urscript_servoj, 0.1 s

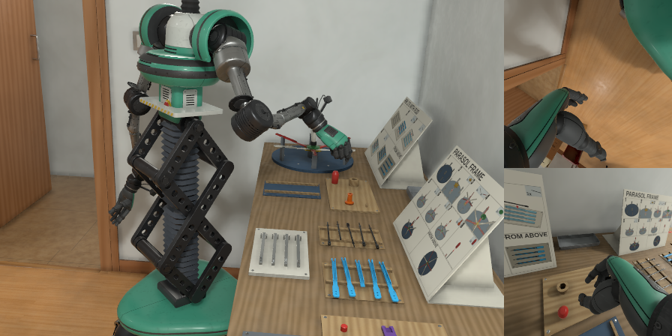R joints -20 47 -2 123 0 -79 116, 395 -397 887, 42 9 -90, 19 -98 -1, 12, tips 15 28 124, 15 67 126, 7 43 74, -10 40 66, -22 39 59. L joints -21 13 -3 32 3 -36 32, -163 356 489, -84 -16 -51, -37 -53 76, 96, tips 15 12 123, 21 -106 124, 4 -106 125, -13 -107 122, -28 -104 102. Torso joints 348. Base. Camera -861 -1580 1426, 56 76 -33, 81 -58 4
servoj([-0.3454, 0.8208, -0.0321, 2.1468, -0.0023, -1.3848, 2.0242]) # right
rq_move(222) # right
set_thumb([0.015, 0.028, 0.124]) # right
set_index([0.015, 0.067, 0.126]) # right
set_middle([0.007, 0.043, 0.074]) # right
set_ring([-0.010, 0.040, 0.066]) # right
set_little([-0.022, 0.039, 0.059]) # right
servoj([-0.3713, 0.2276, -0.0598, 0.5577, 0.0574, -0.6299, 0.5564]) # left
rq_move(0) # left
set_thumb([0.015, 0.012, 0.123]) # left
set_index([0.021, -0.106, 0.124]) # left
set_middle([0.004, -0.106, 0.125]) # left
set_ring([-0.013, -0.107, 0.122]) # left
set_little([-0.028, -0.104, 0.102]) # left
set_torso([0.348])
set_base([0.000, 0.000, 0.0000])

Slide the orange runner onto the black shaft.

servoj([-0.4013, 0.7629, 0.0607, 2.1014, -0.0423, -1.4831, 2.1431]) # right
set_index([0.015, 0.067, 0.125]) # right
set_little([-0.021, 0.039, 0.059]) # right
servoj([-0.3674, 0.2269, -0.0602, 0.5506, 0.0573, -0.6263, 0.5558]) # left
set_base([0.000, 0.000, 0.0001])
